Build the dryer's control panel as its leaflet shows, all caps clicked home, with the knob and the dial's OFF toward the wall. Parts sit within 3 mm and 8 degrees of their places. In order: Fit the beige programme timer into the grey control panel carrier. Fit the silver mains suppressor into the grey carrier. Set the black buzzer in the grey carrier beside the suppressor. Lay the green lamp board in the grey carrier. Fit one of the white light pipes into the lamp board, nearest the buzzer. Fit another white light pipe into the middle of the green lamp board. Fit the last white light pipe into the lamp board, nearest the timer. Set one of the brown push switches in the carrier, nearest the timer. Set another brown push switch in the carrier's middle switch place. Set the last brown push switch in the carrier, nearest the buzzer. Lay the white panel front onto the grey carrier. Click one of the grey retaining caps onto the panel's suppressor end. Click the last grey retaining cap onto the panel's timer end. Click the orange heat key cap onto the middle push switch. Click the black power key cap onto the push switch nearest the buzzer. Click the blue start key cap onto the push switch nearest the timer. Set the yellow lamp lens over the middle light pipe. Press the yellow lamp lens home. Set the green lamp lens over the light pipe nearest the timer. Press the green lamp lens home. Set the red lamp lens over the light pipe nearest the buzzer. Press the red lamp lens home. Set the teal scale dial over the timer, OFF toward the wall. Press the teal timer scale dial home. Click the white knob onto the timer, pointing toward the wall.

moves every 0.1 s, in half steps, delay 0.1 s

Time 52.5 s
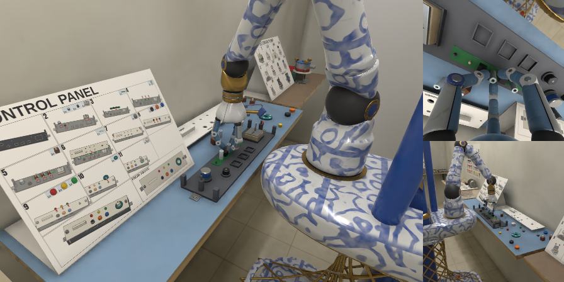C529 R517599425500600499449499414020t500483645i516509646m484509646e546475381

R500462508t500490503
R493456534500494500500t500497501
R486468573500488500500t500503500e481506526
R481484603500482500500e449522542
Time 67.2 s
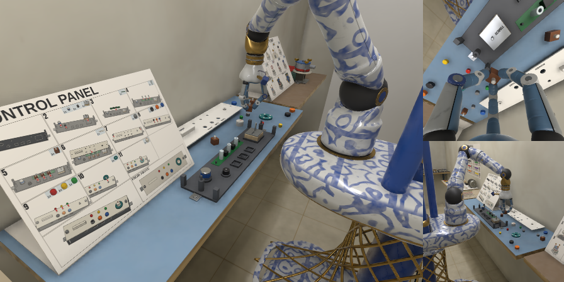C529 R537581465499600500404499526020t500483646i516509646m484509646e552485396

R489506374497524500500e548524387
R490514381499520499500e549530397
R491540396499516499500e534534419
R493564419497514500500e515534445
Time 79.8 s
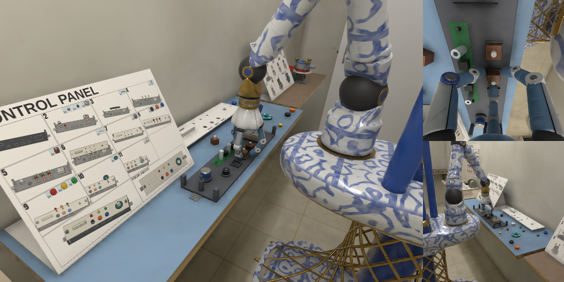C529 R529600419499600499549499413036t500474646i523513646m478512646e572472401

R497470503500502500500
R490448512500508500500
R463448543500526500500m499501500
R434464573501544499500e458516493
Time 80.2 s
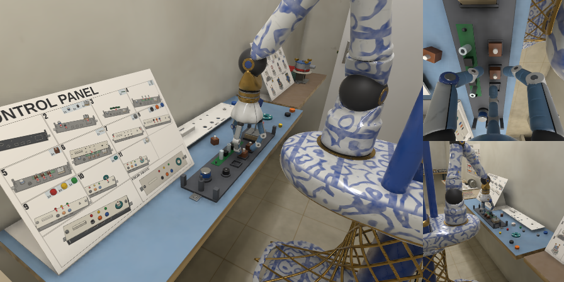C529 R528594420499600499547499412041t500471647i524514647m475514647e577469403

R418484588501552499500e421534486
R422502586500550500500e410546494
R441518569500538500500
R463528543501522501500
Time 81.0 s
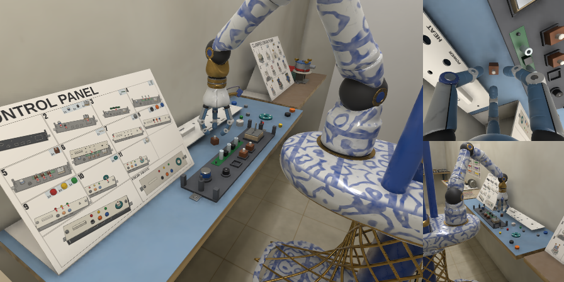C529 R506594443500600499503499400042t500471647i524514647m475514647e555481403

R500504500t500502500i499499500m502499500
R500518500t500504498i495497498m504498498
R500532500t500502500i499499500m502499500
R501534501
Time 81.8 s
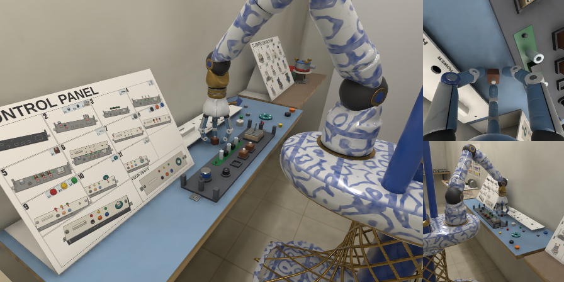C529 R506602442499600499503499400037t500473647i523513647m477513647e551484404

Rt500504500i497498500m502499500
Rt500509500i492496500m507496500
Rt500505500i497498500m503498500
Rt500505498i493496497m507496498
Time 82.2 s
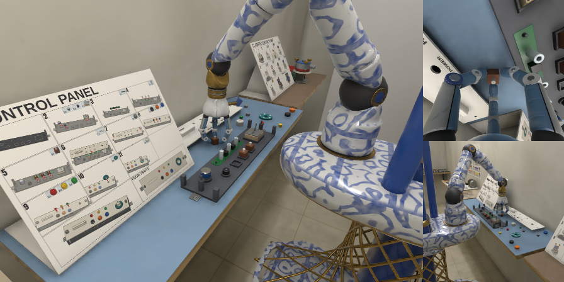C529 R506602442499600499503499400028t500479647i519511647m480511647e551484404

Rt500508496i489493494m511494495
Rt500511495i486491493m514492493
Rm511494495
Rt500507498i492494497m505497498
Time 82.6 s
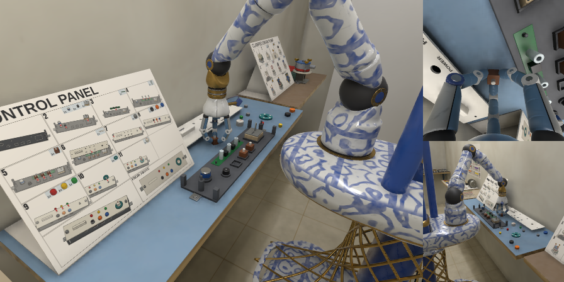C529 R506602442499600499503499400021t500481646i516510646m485509645e551484404

hold
Rt500507497
hold
R500496500
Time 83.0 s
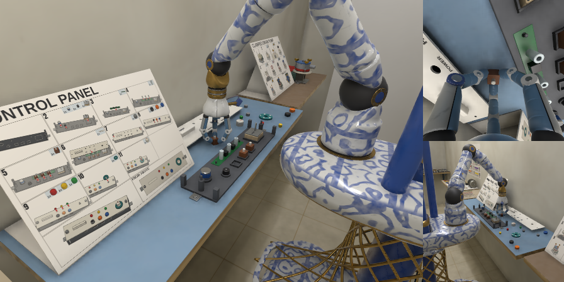C529 R506602442499600499503499400021t500481646i516510646m485509645e551484404

R501474499500498500500e515490489
R505450490500492500500
R517440460500480500500i492492495m507496497
R531442430501468499500t500508496i490491494m508495496
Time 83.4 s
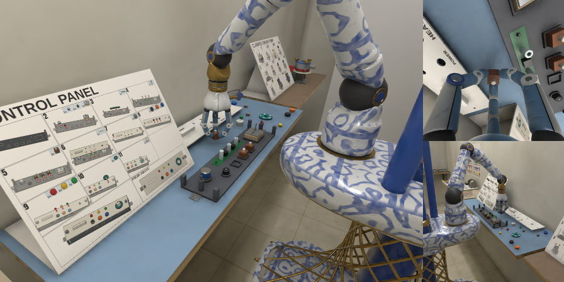C529 R507595440499600499508499400021t500481646i516510646m485509645e555481403

R543464405501460499500t500510496i489491494m509494495
R547490396500456500500i489491494m509494495
R545510395499458499500e553480486
R543526405499464499500t500510495e528492480
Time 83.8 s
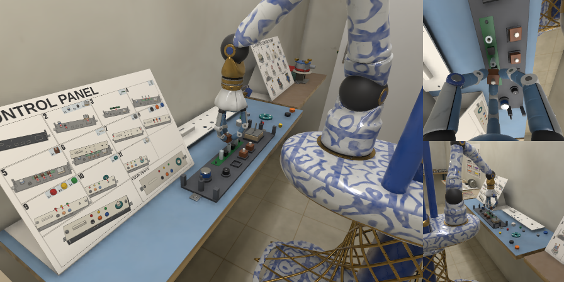C529 R517589420498600500537500407021t500481646i516509646m485508645e573472400

R529540434499474499500t500509496i491492495m507496497e501504480
R514542471499486499500t500510496i490491494m508495496
R505528490499494499500i489491493m509495495
Rm509494495
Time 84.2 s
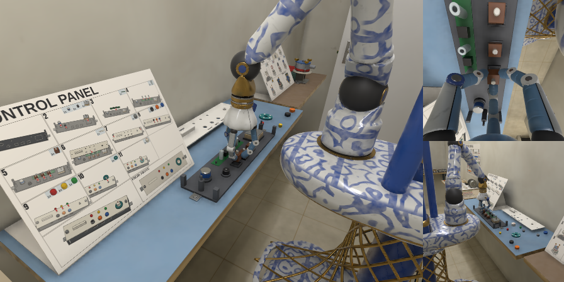C529 R523597408500600500552500415021t500481646i516509646m485508645e574472396

Rt500509496i491492495m507496497
Rt500507497i493493497m504497498
hold
R500504500500502500500
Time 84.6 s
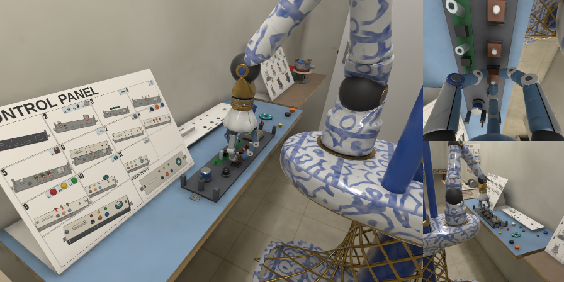C529 R523597408500600499553499415021t500481646i517509646m485508645e573472396

R500508500i493492496
R500508500500502500500
R500506500
R500506500
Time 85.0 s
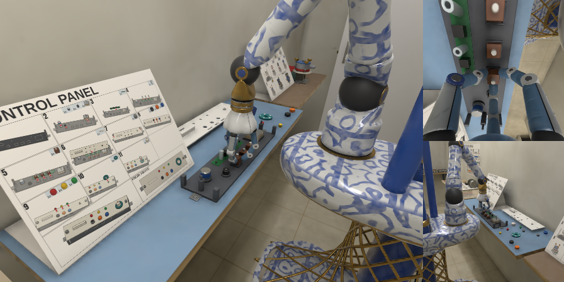C529 R523599408500600499551499414021t500481646i517509646m485508645e572473395

R499506501
R499506501
R500504500
R500502500
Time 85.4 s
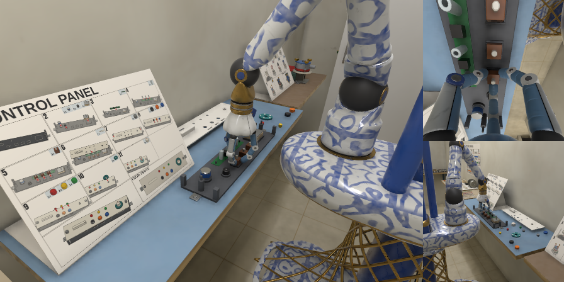C529 R523600408500600499551499414021t500481646i517509646m485508645e571474395

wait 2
Rt500504498i496496498m502498499
Rt500501500i499500500m501500500
Rt500499500i501500500m499501500
Rt500498500i502501500m498501500
Rt500498500i502501500m498501500
Rt500497500i503501500m497501500
Rt500495500i506503500m495503501
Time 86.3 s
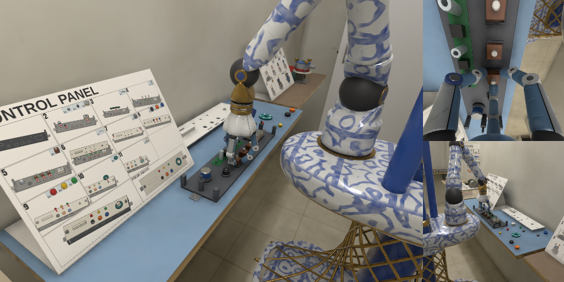C529 R523600408500600499551499414026t500478647i519511646m483510645e571474395

Rm495503501
Ri503502500
hold
R501486501t500495500i504503500m494503500
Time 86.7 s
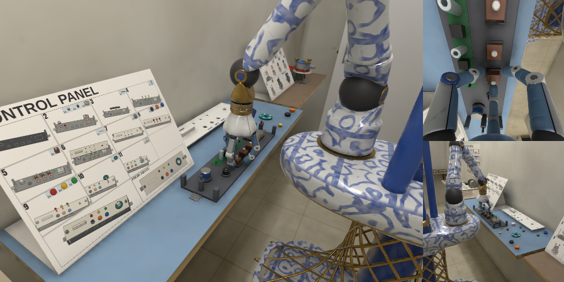C529 R523600408500600499551499414037t500473647i524513646m478512646e571474395

R498460504500502500500t500493500i505504500m493504500
R493450528500512500500t500496500i503502500m495503500
R486458570500522500500t500493500i506504500m493504500
R480474601500532500500t500496500i504502500m496503500e482504519
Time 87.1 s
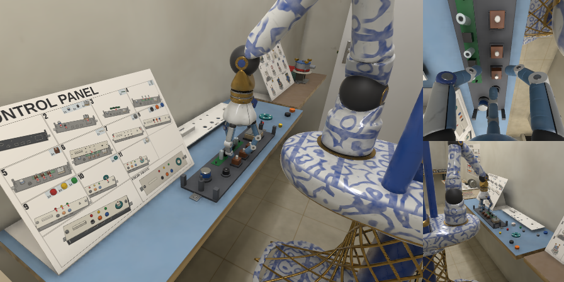C529 R522592412500600499546499411049t500467647i528516647m472516646e575471398

R476488612500540500500t500491500i508504500m492505500
R475496617501546499500t500497500i503502500m497502500
R476498618501550499500t500493500i507504500m494504500
R476500615503552500500t500496500i504502500m497502500e436530522
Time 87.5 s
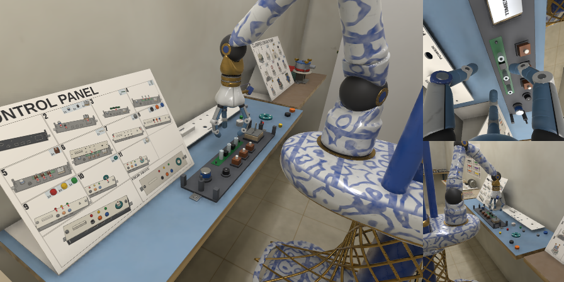C529 R516590437500600498516498401064t500460647i534520647m465520646e568473402

R476500618501552501500t500492500i508504500m492504500e433536525
R475500617501552501500t500497500i503502500m496502500
R475500617501550501500t500493500i507504500m493504500
R478504614501544501500t500496500i503502500m497502500
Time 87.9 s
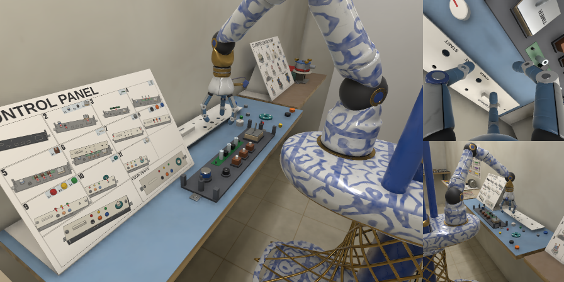C529 R510590463500600499476499403078t500453647i541523647m459524646e553481409

R478510611501538501500t500492500i507504500m493504500
R480520590501530501500t500488500i510506500m490506500e454550551
R487534559501520501500t500484500i514508500m486508500e463544534
R495530527501508501500t500484500i515509500m485509500
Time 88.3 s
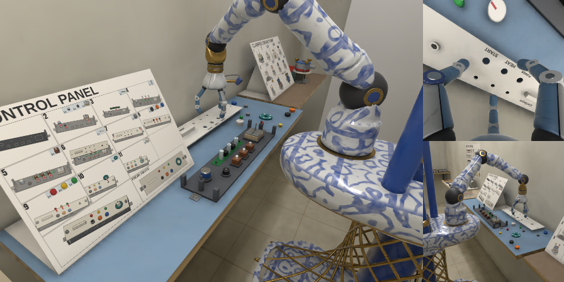C529 R505593485500600498451498413101t500441647i550529647m450529647e541493422

R500514508501502501500t500487500i512507500m488507500
hold
R499500499
Rt500500499
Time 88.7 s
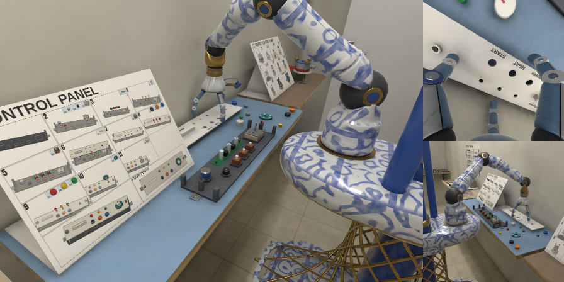C529 R504596487499600499449498414133t500425647i564537647m436537647e538496425

Rt500501500
hold
hold
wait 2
R498502510509500495500
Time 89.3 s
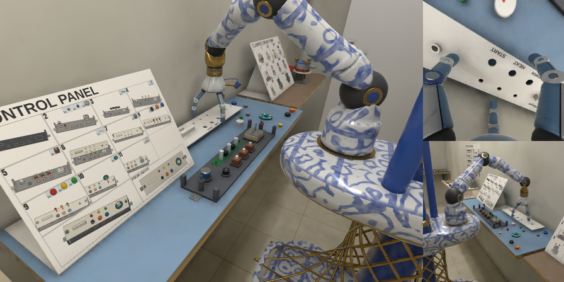C529 R504596487499600499449499414133t500426647i564537647m436537647e538496424

R498506518516500491500
R497514511516500491500
R498518504513500493500
R500516500
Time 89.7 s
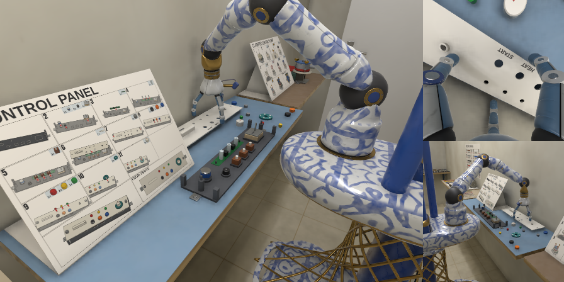C529 R504599490505599510449511414132t500426647i564537647m436537647e535500421

R501512499
R503508500m500499500
R500504500
hold
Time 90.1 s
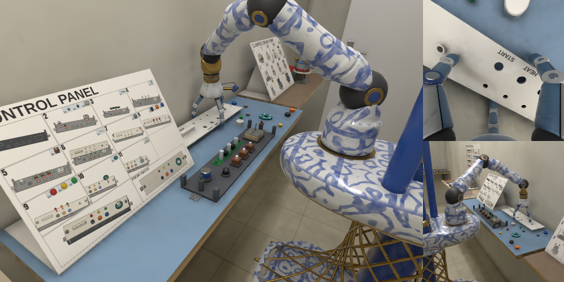C529 R504601490505599510449512415132t500426647i564537647m436537647e534500421

hold
Rt500502500i499499500m502499500
R500500500t500508500i494496500m507496500
Rt500511500i491495500m510495500
Rt500509500i498499500m499501500
